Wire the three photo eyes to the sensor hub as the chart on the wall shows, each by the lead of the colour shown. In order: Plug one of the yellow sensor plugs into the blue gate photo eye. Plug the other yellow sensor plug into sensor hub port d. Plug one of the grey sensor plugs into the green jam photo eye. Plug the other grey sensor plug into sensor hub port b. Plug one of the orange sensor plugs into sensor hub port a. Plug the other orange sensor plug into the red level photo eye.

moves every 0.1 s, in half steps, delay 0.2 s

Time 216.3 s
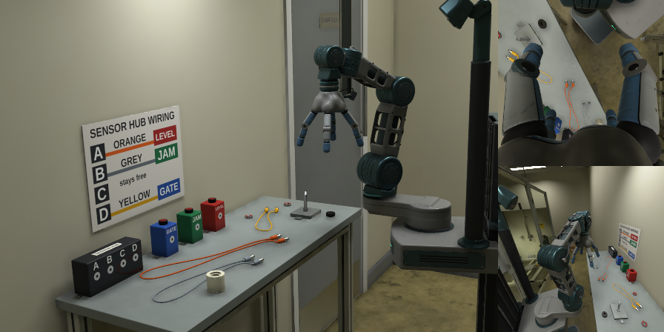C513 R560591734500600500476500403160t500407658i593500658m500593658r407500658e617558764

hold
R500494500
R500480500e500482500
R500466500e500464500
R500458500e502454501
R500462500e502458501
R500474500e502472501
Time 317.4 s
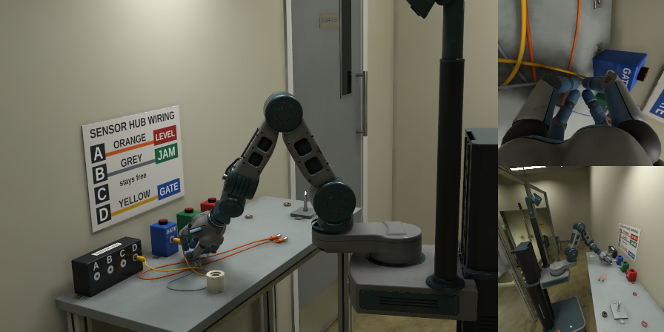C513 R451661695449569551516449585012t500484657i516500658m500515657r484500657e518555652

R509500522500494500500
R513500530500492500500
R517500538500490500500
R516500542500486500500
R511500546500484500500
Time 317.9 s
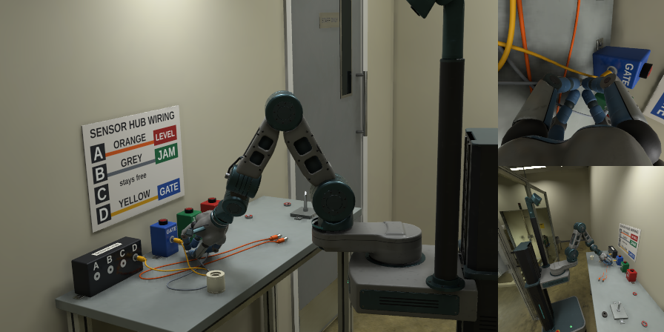C513 R453661699447569549512449585012t500484657i515500658m500515657r484500657e520555656

R505500544499486502500
R501500538497488500500
R499500532498488499500
R498500526500490500500
R498498516
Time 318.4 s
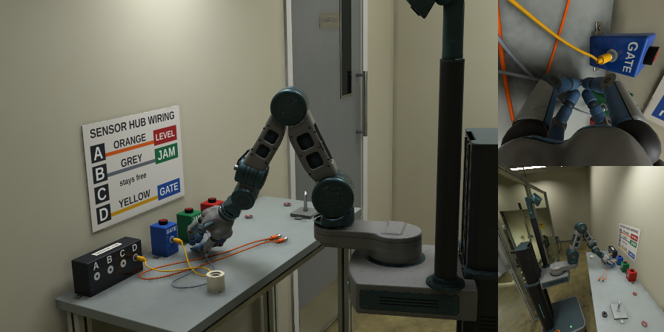C513 R455661709442569543502449586012t500484657i515500658m500515657r484500657e525553669

R502492504
R507484498t500489500i511500500m500511500r489500500
R514476495
R522470494
R532466491502502501500t500497500r496500500e553484492
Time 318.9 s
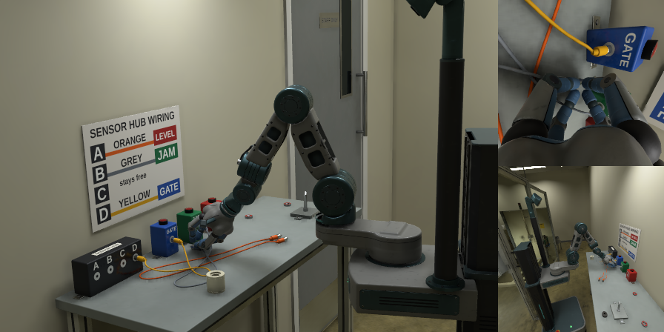C513 R455659713440569540499449586015t500483658i517500658m500517657r483500657e529553673

R537468490502504501500e560488507
R536472492502504501500e561492523
R531476495500504503500e552496524
R522482497e536498515
R512488497e521498508
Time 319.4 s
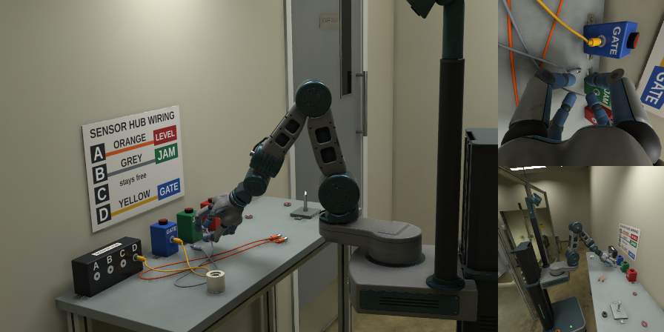C513 R463651711440568542501448586034t500474658i526500658m500526657r474500657e542549674

R504496498e509500504
Re502502501
hold
hold
R489508502
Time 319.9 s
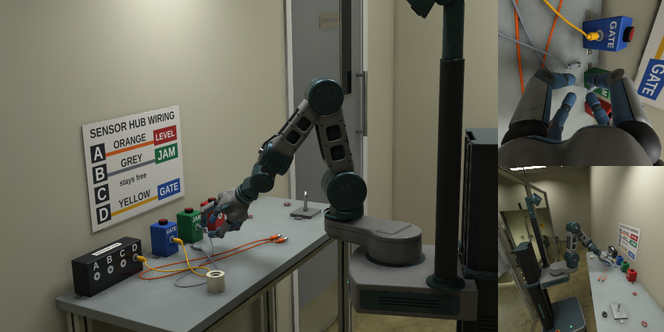C513 R466649710440568542502448586034t500474658i526500658m500526657r474500657e548549676

R475518504501502498500e464512505
R461528506e447522508
R457534508500502500500e441526506
R458536509500502500500
R466534509498502499500
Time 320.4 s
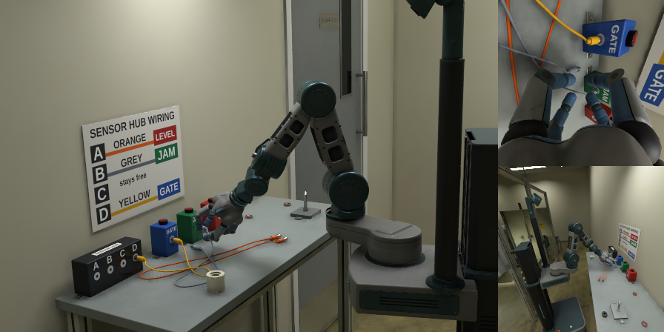C513 R462652711441568543502448585034t500474658i526500658m500526657r474500657e542551677

R477528508
R488522506500500500500
R495518504
R499516502
R502510501
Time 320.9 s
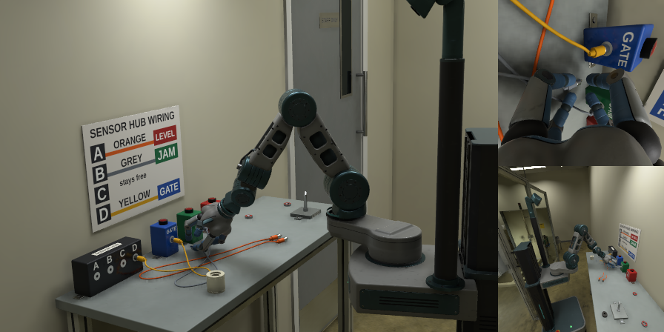C513 R454660713442569544503448586034t500474658i526500658m500526657r474500657e530556677

hold
Rr498500501
Rt500503501i494500500m500495500
R500506500t500504501
R500506500r498500501
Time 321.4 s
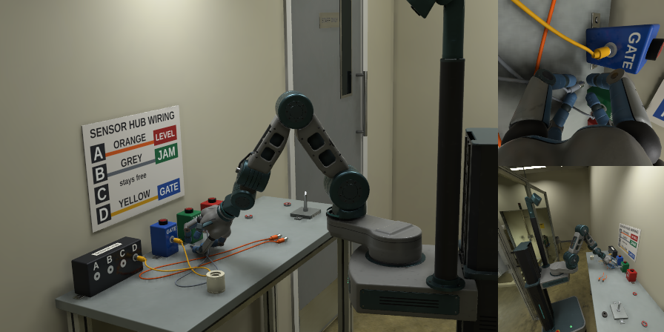C513 R454662713442568544504448585032t500475657i526500658m500526657r475500657e528557677

Rt500505500i494500500m500495500
Rt500506500i494500500m500495500
Rt500506500i494500500m500495500
Rt500500499i494500500m500495500
Rt500499499i494500500m500495500
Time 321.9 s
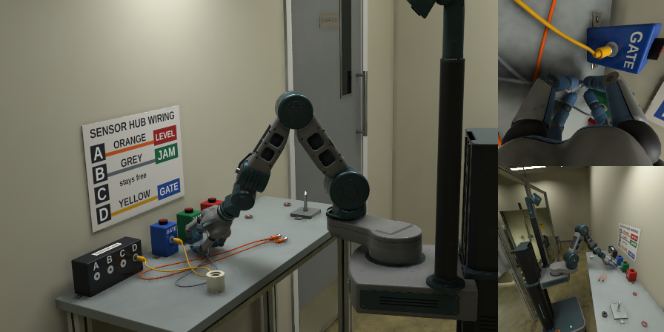C513 R454662713442569544503448585019t500481658i518500658m500520657r477500656e528558677

Ri494500500m500495500
Ri494500500m500495500
Ri494500499m500495500
Ri493500499m500494500
Ri493500499m500493499
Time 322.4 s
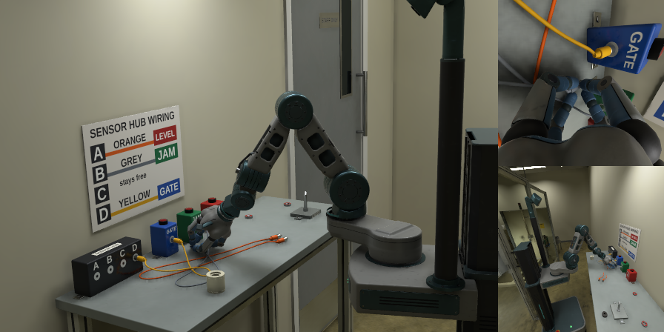C513 R454662713442569544503448585012t500482657i510500658m500513658r477500656e528558677

Ri492500499m500492499
Rm500491498
Rm500490497
Rt500506498i486500492m500486492r506500498
Rt500511495i477500486m500478487r514500494
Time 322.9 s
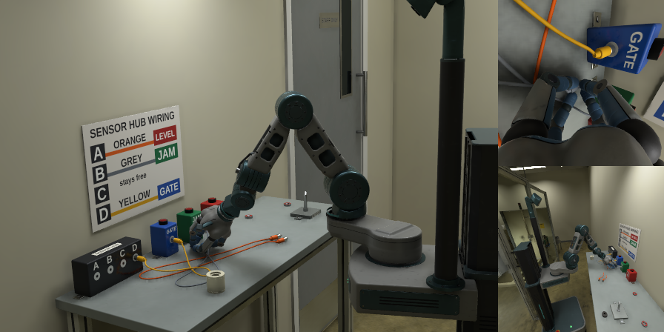C513 R454662713442569544503448585011t500482657i509500661m500512661r477500656e528558677

Rt500514493i471500481m500472482r520500491
R500502500
Rt500508496i479500487m500479487r511500495
R500502500t500504498i484500491m500485491r506500497
hold
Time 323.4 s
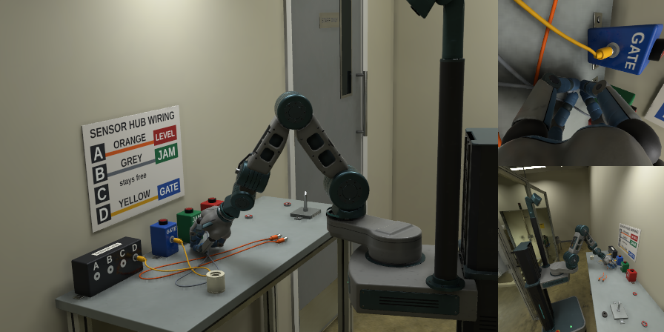C513 R454663713442569544503448585006t500485656i507500660m500510660r480500656e528558677

Rt500505498i483500490m500483491r507500497
Rt500507497i481500489m500481489r510500496
R500496500t500508496i479500487m500479488r512500495
R500486500t500509496i477500486m500476487r514500494
R500474500t500508496i479500487m500479488r512500495
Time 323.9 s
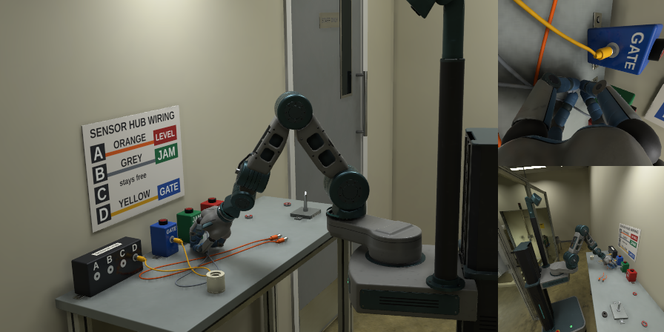C513 R454663713442569544503448585007t500485656i507500660m500511660r479500656e527558677

R503466500t500504498i485500491m500484491r506500497
R500456500
R500450500i484500491r507500497
R500466500
R500488500
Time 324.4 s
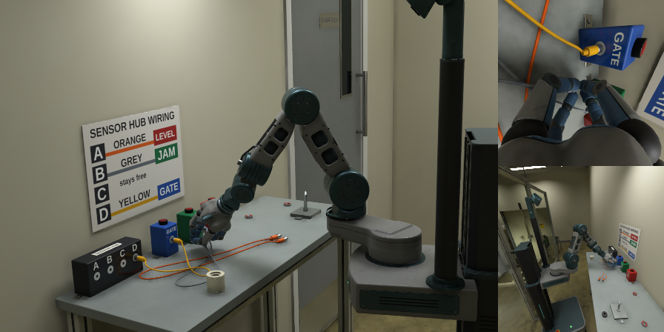C513 R454656713442569544503448586007t500485656i507500660m500511660r478500656e533554678

hold
hold
hold
R499490494
R498478489
